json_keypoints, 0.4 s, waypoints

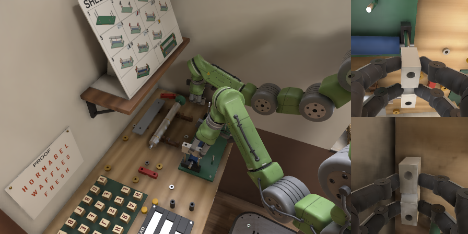R 616 -325 868, 6 -31 -95, -16 94 -31, 14, tips 19 -15 145, 18 16 146, -18 15 146, -18 -15 145. L 457 44 962, 27 11 -96, -11 99 9, 14, tips 19 15 146, 18 -15 146, -18 -15 145, -18 14 145. Base. Camera 277 571 1678, 32 -63 -71, -88 -48 2
{"right": {"points": [609.4, -287.8, 982.3, 619.2, -340.6, 873.6, 613.6, -308.4, 862.9], "thumb": [18.7, -14.5, 145.4], "index": [18.4, 15.9, 146.0], "middle": [-18.4, 15.4, 146.3], "ring": [-18.4, -15.0, 145.3]}, "left": {"points": [425.4, 30.2, 1076.9, 455.4, 60.6, 963.4, 459.3, 26.9, 960.5], "thumb": [19.0, 15.2, 145.5], "index": [18.4, -14.8, 145.5], "middle": [-18.4, -14.6, 145.1], "ring": [-18.4, 14.0, 145.2]}, "base": [0.0, 0.0, 0.000]}

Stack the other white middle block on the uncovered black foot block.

{"right": {"points": [569.0, -269.6, 1046.4, 577.4, -315.4, 935.4, 573.9, -296.7, 929.2], "thumb": [18.6, 4.6, 136.4], "index": [18.4, -15.0, 130.0], "middle": [-18.4, -15.6, 129.2], "ring": [-18.4, 14.5, 130.5]}, "left": {"points": [425.3, 29.5, 1024.4, 456.6, 54.0, 910.7, 458.8, 34.2, 908.8], "thumb": [18.3, -3.6, 136.8], "index": [17.9, 12.8, 131.8], "middle": [-19.4, 14.3, 129.2], "ring": [-19.4, -14.0, 130.1]}, "base": [-0.3, 0.1, 0.000]}
